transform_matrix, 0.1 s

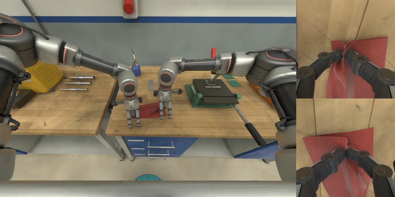R 496 -85 43, 0 0 -100, -99 -14 0, 0, tips 0 -10 146, 23 78 145, 0 7 148, -23 78 145. L 455 85 23, 0 0 -100, 99 14 0, 1, tips 0 7 145, 23 -80 145, 0 -11 148, -23 -78 145. Base. Head 0 48. Camera 128 0 521, 67 0 -74, 0 -100 0
right matrix: 0.144 -0.990 0.004 0.496 -0.990 -0.144 0.000 -0.085 0.000 -0.004 -1.000 0.043; gripper: 0.000; thumb: 0.000 -0.010 0.146; index: 0.023 0.078 0.145; middle: 0.000 0.007 0.148; ring: -0.023 0.078 0.145
left matrix: -0.143 0.990 -0.001 0.455 0.990 0.143 0.001 0.085 0.001 -0.001 -1.000 0.023; gripper: 0.001; thumb: 0.000 0.007 0.145; index: 0.023 -0.080 0.145; middle: 0.000 -0.011 0.148; ring: -0.023 -0.078 0.145
base: 0.000 0.000 0.000
head: 0.001 0.839

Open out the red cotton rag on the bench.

right thumb: 0.000 0.009 0.136; middle: 0.000 -0.021 0.131
left matrix: -0.143 0.990 -0.002 0.456 0.990 0.143 0.002 0.086 0.003 -0.002 -1.000 0.020; gripper: 0.016; thumb: 0.000 0.024 0.144; index: 0.023 -0.096 0.134; middle: 0.000 -0.023 0.146; ring: -0.023 -0.097 0.134
head: -0.001 0.839
